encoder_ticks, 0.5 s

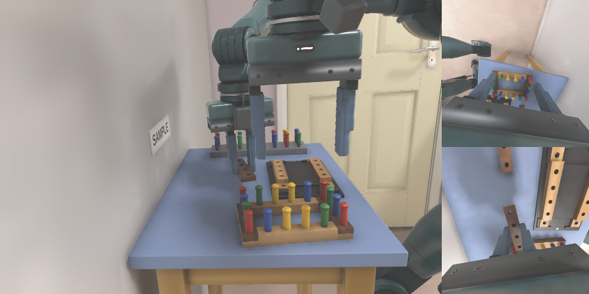R joints 95 14 -111 86 -82 71 -35, 471 -27 797, -1 1 -100, -97 -24 1, 21. L joints 103 46 -102 117 -83 84 -21, 399 168 891, 0 0 -100, 100 0 0, 80. Torso joints 305. Base. Camera 456 524 1001, 9 -95 -29, -99 -7 -7
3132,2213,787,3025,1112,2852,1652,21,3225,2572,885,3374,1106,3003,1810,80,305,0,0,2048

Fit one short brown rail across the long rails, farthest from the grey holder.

3138,2232,782,3101,1111,2842,1458,0,3224,2572,884,3374,1105,3002,1811,80,306,0,0,2048
